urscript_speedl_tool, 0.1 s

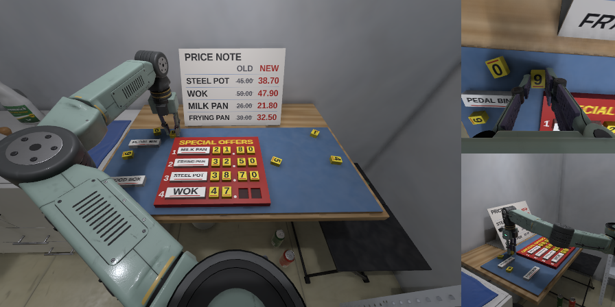R -228 423 536, 0 100 0, 100 0 8, 25. Base. Head 4 46. Camera 461, 0 72 70, 100 0 0

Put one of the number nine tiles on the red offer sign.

speedl(in_tool([0.000, 0.001, -0.028, 0.00, 0.00, 0.00]), a=5)
rq_move(254)
set_base([0.000, 0.000, 0.00])
set_head([0.00, 0.00])
